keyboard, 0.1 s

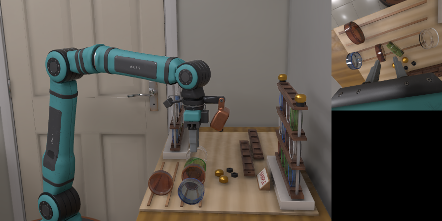R 75 424 1290, 0 100 1, 19 -1 98, 36. Camera 560, -1 23 97, 100 3 0

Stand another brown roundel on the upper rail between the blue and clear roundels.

> f3 s3
